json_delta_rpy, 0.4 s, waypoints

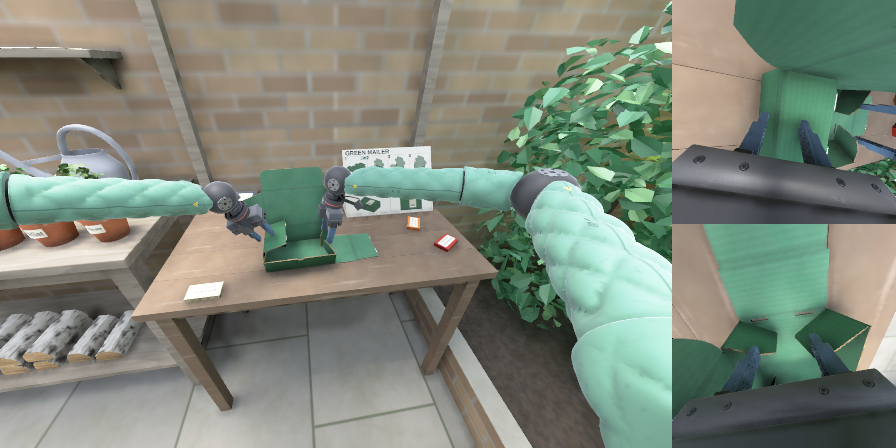R 810 -80 882, 3 19 -98, -99 -11 -6, 69. L 808 134 899, 28 -40 -87, -8 -91 40, 42. Base. Head -9 34. Camera 138 -11 1383, 82 -12 -56, -15 -99 0

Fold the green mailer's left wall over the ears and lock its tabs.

{"right": {"position": {"x": 3.8, "y": -0.1, "z": -3.8}, "rotation": {"roll": -0.1, "pitch": 0.3, "yaw": 0.0}, "grip": 0.62}, "left": {"position": {"x": 4.6, "y": 0.2, "z": -4.6}, "rotation": {"roll": -1.2, "pitch": 1.4, "yaw": -0.4}, "grip": 0.41}, "base": {"forward": 0.8, "left": -0.4, "turn_left": -0.2}, "head": {"pan": 0.1, "tilt": 0.0}}
